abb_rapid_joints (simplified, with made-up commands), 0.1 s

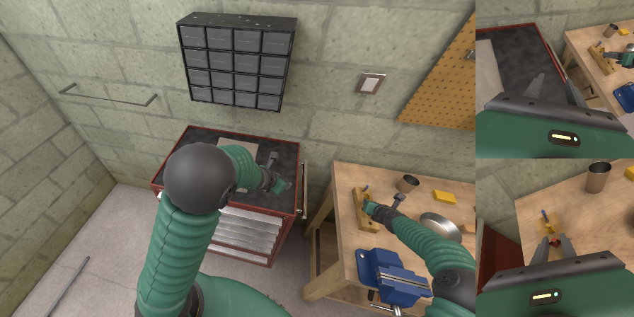R joints 15 70 19 68 13 -1 143, 793 -206 187, 72 11 -68, 16 -99 0, 28. L joints -15 21 -16 127 128 19 44, 580 147 334, 68 -18 -71, -26 -97 0, 50. Torso joints 744. Base. Camera 102 43 968, 56 37 -74, 55 -83 0
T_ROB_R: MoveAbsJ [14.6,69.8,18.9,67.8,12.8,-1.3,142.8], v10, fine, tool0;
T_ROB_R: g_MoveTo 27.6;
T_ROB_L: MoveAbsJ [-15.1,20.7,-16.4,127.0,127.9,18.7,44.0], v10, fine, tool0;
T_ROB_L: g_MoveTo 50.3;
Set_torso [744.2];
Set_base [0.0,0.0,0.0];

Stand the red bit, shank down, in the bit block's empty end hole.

T_ROB_R: MoveAbsJ [14.2,66.9,18.0,69.4,13.9,-0.2,143.1], v150, fine, tool0;
T_ROB_R: g_MoveTo 0.8;
T_ROB_L: MoveAbsJ [-15.1,20.7,-16.4,127.0,127.9,18.7,43.9], v10, fine, tool0;
Set_base [0.2,0.1,0.0];
